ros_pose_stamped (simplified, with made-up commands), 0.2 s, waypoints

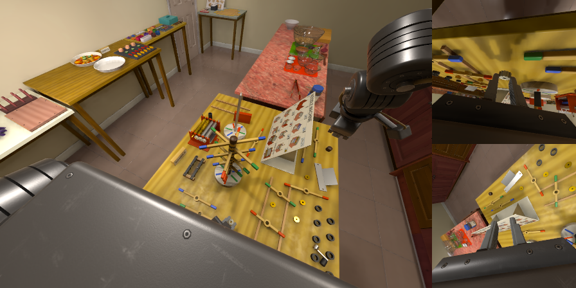R 547 -223 420, 42 -29 -86, -81 32 -49, 26. L 229 2 52, 65 -28 -71, 42 91 2, 23. Base. Head 22 54. Camera 118 27 760, 55 22 -81, 37 -93 0
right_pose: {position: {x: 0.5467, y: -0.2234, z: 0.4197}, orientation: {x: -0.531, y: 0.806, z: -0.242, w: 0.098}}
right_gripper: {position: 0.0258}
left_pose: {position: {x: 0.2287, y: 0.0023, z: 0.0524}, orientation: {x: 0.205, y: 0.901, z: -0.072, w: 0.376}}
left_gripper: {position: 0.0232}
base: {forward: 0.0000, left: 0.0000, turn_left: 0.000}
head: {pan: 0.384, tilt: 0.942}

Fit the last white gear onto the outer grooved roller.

right_pose: {position: {x: 0.5471, y: -0.2228, z: 0.4197}, orientation: {x: -0.531, y: 0.806, z: -0.242, w: 0.098}}
left_pose: {position: {x: 0.2514, y: 0.0369, z: 0.0870}, orientation: {x: 0.289, y: 0.869, z: -0.053, w: 0.397}}
left_gripper: {position: 0.0002}
base: {forward: 0.0001, left: 0.0000, turn_left: 0.000}
head: {pan: 0.383, tilt: 0.942}
